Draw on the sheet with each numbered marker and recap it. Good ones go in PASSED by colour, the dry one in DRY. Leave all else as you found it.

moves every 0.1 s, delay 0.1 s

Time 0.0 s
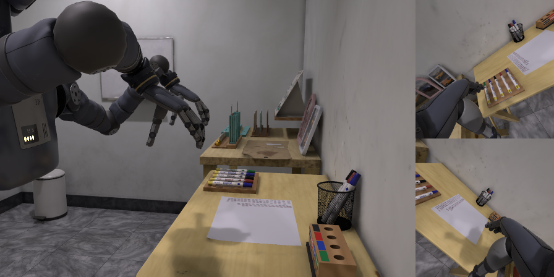C509 R481535453500600500600500493096t515488623i521606624m504606625r487607622l472604602e461486374 L484535554500600500400500507096t515512623i521394624m504394625r487393622l472396602e405539581

hold
R500497500 L500497500
R500490500e500491500 L500490500e500491500
R500482500e500482500 L500482500e500482500
R499476500e500477500 L499475500e500476501
R499475500e499477500 L499475499e501475501
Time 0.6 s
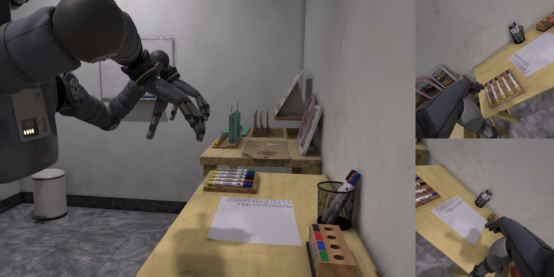C509 R481530453500600500600500493096t515488623i521606624m504606625r487607622l472604602e461482374 L484530554500600500400500507096t515512623i521394624m504394625r487393622l472396602e405535581

R500477500e499478500 L500477500e501477501
R500481500e500481500 L500481500e500481500
R500485500e501483500 L500485500e499485498
R500491500e501488500 L500491500e499491498
hold
